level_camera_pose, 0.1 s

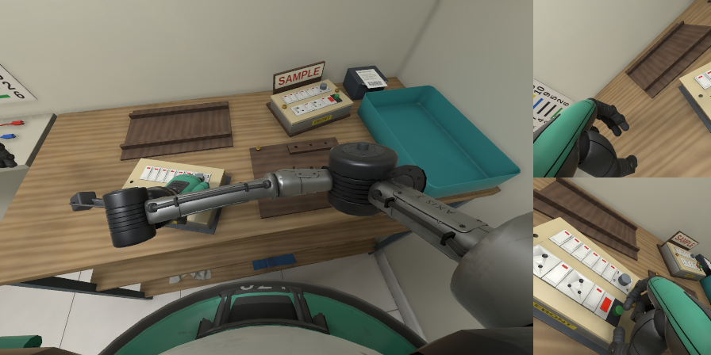R -178 450 212, -1 100 0, 15 0 99, 14, tips 17 26 107, 17 68 107, 6 43 74, -10 40 66, -22 39 60. L -530 335 230, 1 100 1, 3 1 -100, 36, tips 15 -21 125, 24 -73 125, 7 -72 125, -10 -41 66, -22 -39 60. Base. Head -2 53. Camera 528, 0 84 55, 100 0 0
R455612303499600500515500599014t500500500i500500500m500500500r500500500l500500500 L367584307501600501503501400036t500500500i500500500m500500500r500500500l500500500 B500500500 E500500

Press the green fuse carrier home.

R455616303499600500515500599014r500500499l501500499 Lt500501500i500499501m499500501
